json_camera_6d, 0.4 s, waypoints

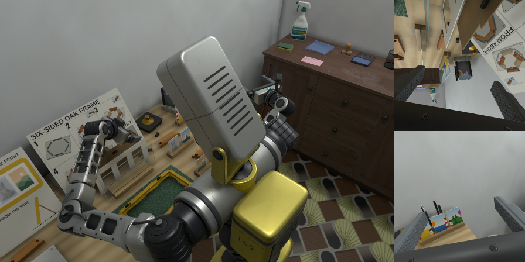R 234 -203 1259, -44 -54 72, 90 -34 29, 110. L -275 -5 1175, 25 -1 97, -81 -55 20, 110. Base. Camera 1014, -3 -74 -67
{"right": {"position": [0.234, -0.203, 1.259], "rotation": [-0.083, -0.770, -0.632, 0.895, -0.336, 0.292], "gripper": 0.110}, "left": {"position": [-0.275, -0.005, 1.175], "rotation": [-0.529, 0.836, 0.145, -0.812, -0.548, 0.199], "gripper": 0.110}, "base": [0.000, 0.000, 0.000]}

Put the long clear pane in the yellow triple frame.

{"right": {"position": [0.234, -0.203, 1.259], "rotation": [-0.083, -0.770, -0.632, 0.895, -0.336, 0.292], "gripper": 0.110}, "left": {"position": [-0.283, 0.040, 1.149], "rotation": [-0.516, 0.856, -0.022, -0.764, -0.448, 0.463], "gripper": 0.110}, "base": [0.000, 0.000, 0.000]}
